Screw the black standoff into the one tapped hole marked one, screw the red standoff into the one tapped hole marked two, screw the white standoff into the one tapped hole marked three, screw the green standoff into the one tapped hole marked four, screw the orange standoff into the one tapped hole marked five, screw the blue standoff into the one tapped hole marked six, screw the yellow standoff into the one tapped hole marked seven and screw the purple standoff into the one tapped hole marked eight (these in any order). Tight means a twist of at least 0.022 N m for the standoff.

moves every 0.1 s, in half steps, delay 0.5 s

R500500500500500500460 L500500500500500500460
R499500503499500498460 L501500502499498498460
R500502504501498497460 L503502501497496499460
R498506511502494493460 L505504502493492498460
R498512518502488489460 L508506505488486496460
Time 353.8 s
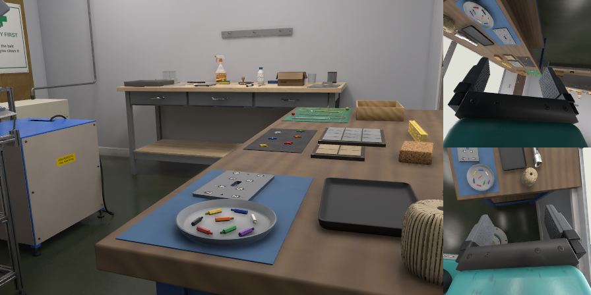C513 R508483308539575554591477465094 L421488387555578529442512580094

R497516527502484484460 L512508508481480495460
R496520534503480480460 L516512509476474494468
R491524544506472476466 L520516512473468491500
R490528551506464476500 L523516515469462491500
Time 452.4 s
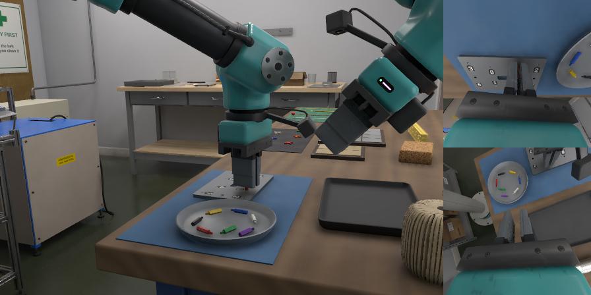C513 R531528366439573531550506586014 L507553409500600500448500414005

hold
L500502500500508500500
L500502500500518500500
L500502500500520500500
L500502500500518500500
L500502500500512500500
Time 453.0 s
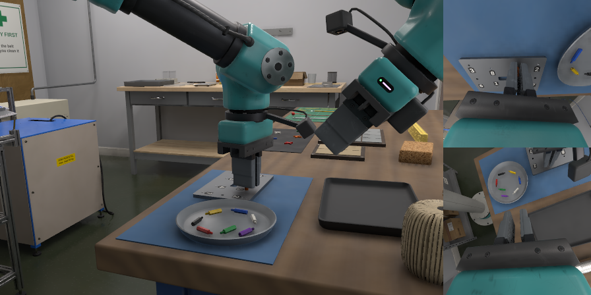C513 R531528366439573531550506586014 L507553409500600500443500418005

hold
hold
L500502500498508501500
L500502500498518501500
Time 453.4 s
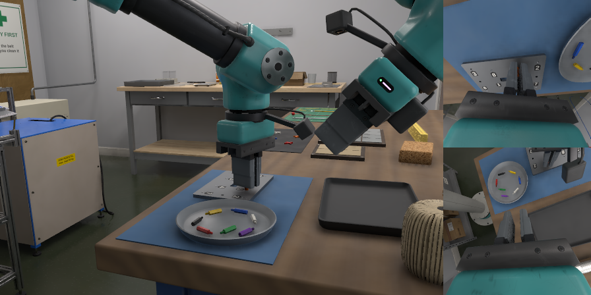C513 R531528366439573531550506586014 L507553409500600500434500425005

L500502500500520500500
L500502500500518500500
L500502500500512500500
hold
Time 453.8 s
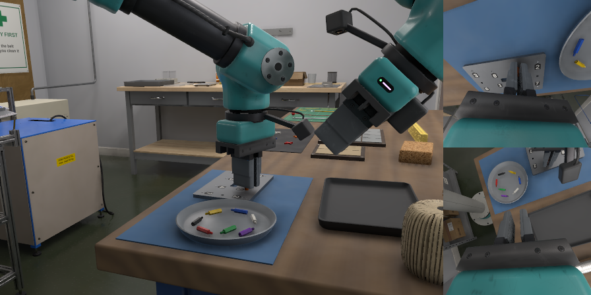C513 R531528366439573531550506586014 L507553409500600500431500427005

hold
L500502500500508500500
L500502500500518500500
L500502500500520500500
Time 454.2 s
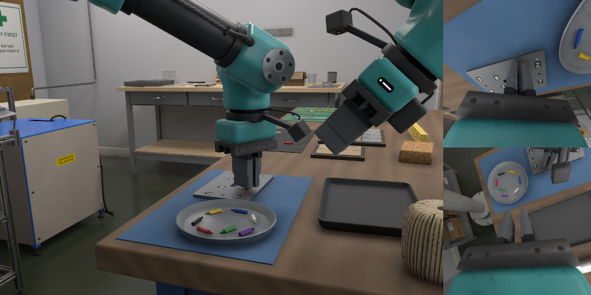C513 R531528366439573531550506586014 L507553409500600500422500437005

L500502500500518500500
L500502500500512500500
hold
hold
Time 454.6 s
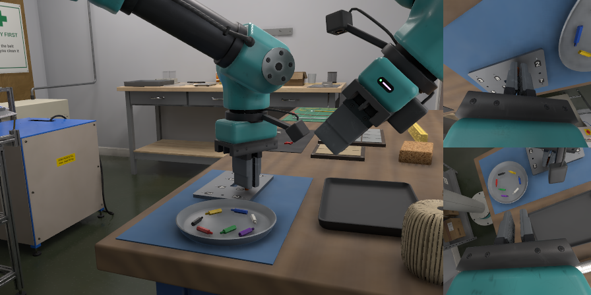C513 R531528366439573531550506586014 L507553409500600500419500441004

L500502500500508500500
L500502500500518500500
L500502500500522500500
L500502500500520500500
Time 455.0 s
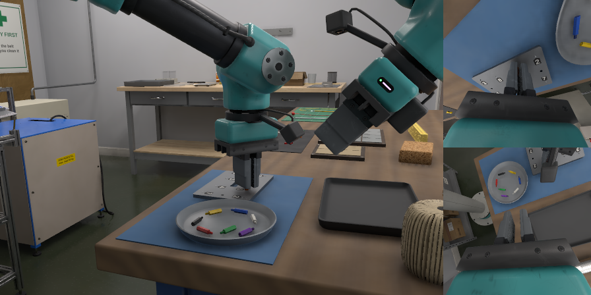C513 R531528366439573531550506586014 L507553409500600500412500452004

hold
L500502500500504500500
hold
hold
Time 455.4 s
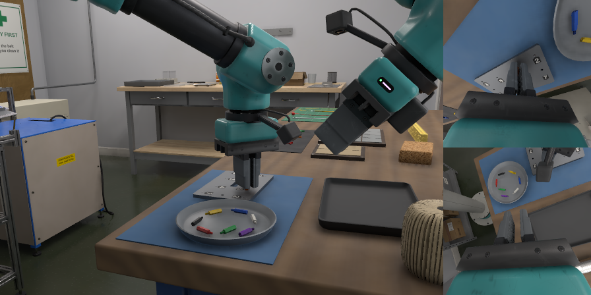C513 R531528366439573531550506586014 L507553409500600500408500460005

L500502500500506500500
L500502500500512500500
L500502500500514500500
L500502500500512500500
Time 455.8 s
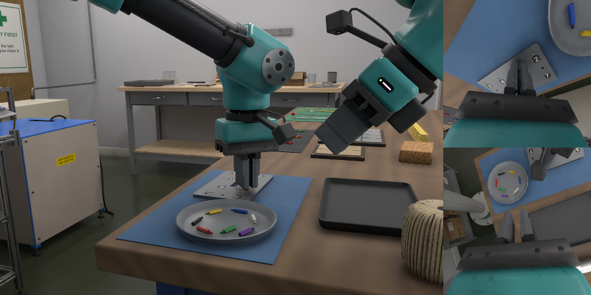C513 R531528366439573531550506586014 L507553409500600500406500466005

L500502500500508500500
hold
hold
L500502500500500500510
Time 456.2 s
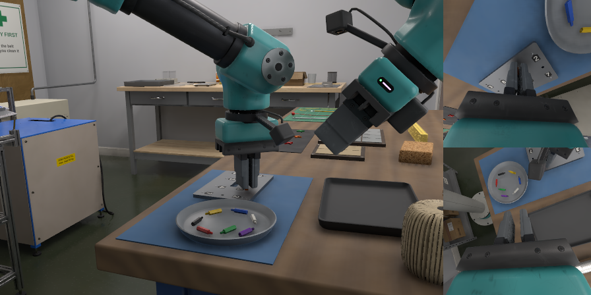C513 R531528366439573531550506586014 L507553409500600500404500470005

L500502500500500500508
hold
hold
L500498500
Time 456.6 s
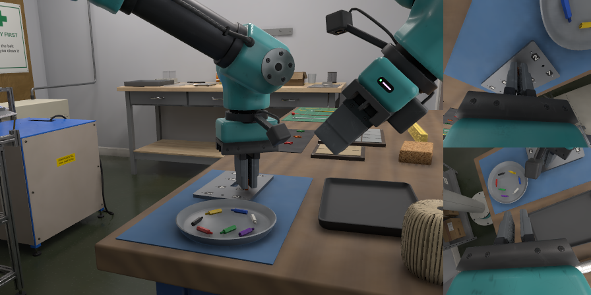C513 R531528366439573531550506586014 L507553409500600500403500476005

L500488500
L500478500
R494502502504496494500 L500470500
R488504502508490488500 L498466501499494498500
R476506505514482480500 L494472500498482494500
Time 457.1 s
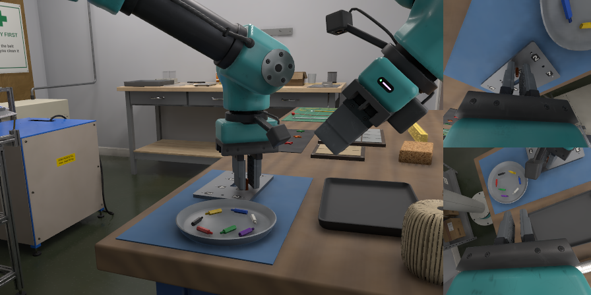C513 R531528366439573531550506586014 L507554409500600500403500476013

R465508509520474469500 L490480502497470493509
R453512512527464458500 L485484501497454486500
R445516513529454448500 L481484501493438481500
R439514513527448442500 L475480501488426479500
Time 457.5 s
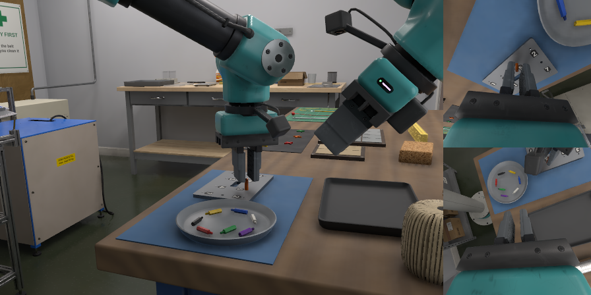C513 R530528366440574531549504587014 L507549409500600500403500476013

R437514514523446442500 L473480502485420478500
R437514514520442441500 L471478503481418477500
R441516514515442443500 L473480502477420479500
R443514513508446448500 L475480501476426481500
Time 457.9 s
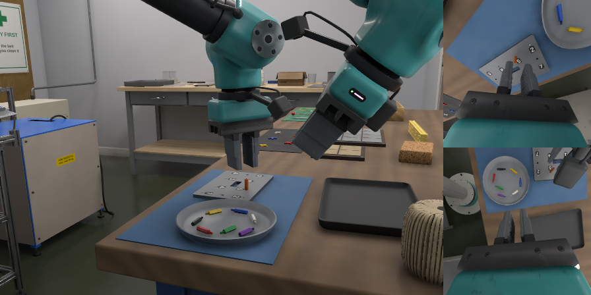C513 R523530368451581531530482594014 L505544409507600499411506455022

R449514511504450454500 L477482502476436481500
R454518509502454456500 L477484502474440482500
R459524509500458461500 L479484502471442485500
R462530508497462465500 L481484501471444485500
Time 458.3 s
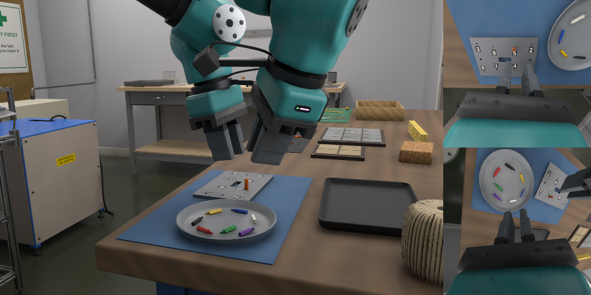C513 R510533371476592532477463590014 L499540409525597497453509412022

R469536508495468470500 L477482502466442483500
R471542507496472474500 L473478502459434482500
R481542505497480482500 L474478504454434481500
R490538502499490492500 L475478501452438482500
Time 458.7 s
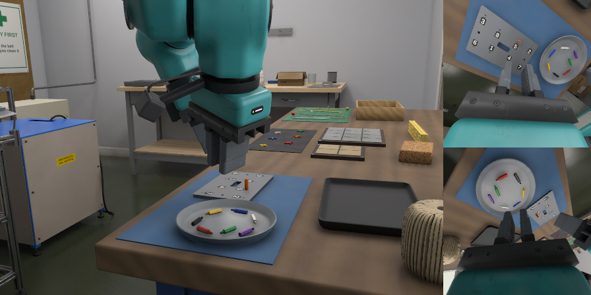C513 R498537373498595531433476570014 L494536410540591496503494400022

R498526501 L477482502458448484500
R502512499500500500500 L483486500465460488500
R502504499 L488490502476474492500
L494494500486486497500
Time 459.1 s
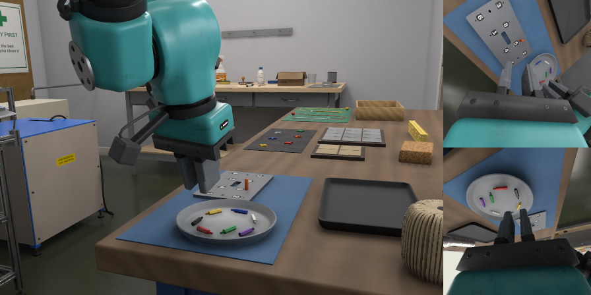C513 R491543375511595529415494552014 L490533410552585494539470413022

L496498501493494498500
L498500501
hold
hold
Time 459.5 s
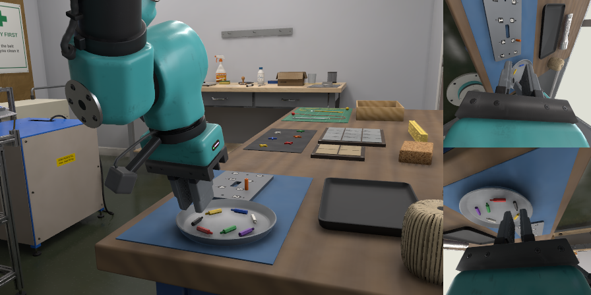C513 R489550375515595529411500546014 L485529410565575494564440451022

hold
R501500502
R501502504
R501506504
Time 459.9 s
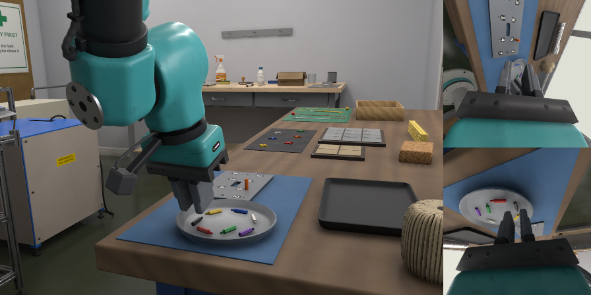C513 R489550375515595529411500546014 L483527411568573493567434465022

R502508506
R503510507
R505510507
R504508505
R502506506
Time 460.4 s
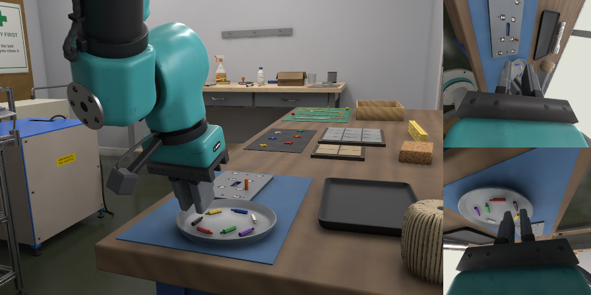C513 R489551376515595529411500546014 L483527410568573493566434464022

R503506507
R502506506
R501506504
R503504503
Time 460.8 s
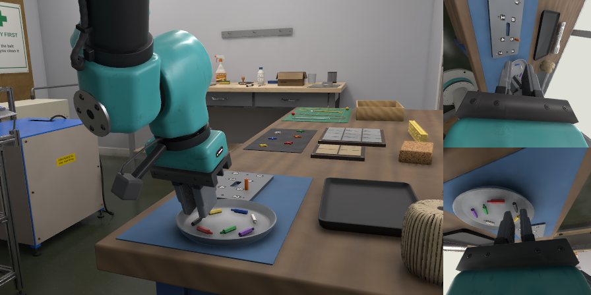C513 R490553377515595529411500546014 L483527410568573493566434464022

R503504501
R502504499
R502504499
R503504501
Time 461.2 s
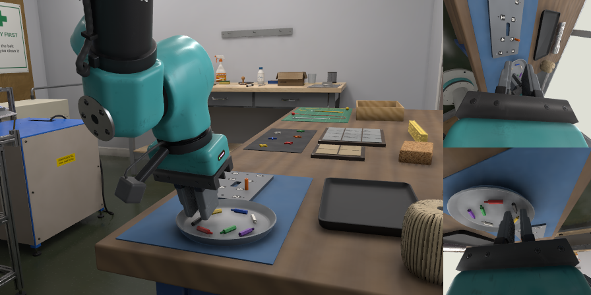C513 R491554378515595529411500546014 L483527410568573493566434464022

R503504501
hold
R502502499
hold
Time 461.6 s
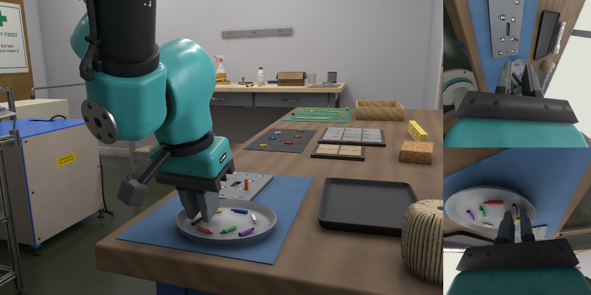C513 R491555378515595529411500546014 L483527410568573493566434464022

R502504499
R500500500
hold
hold
hold
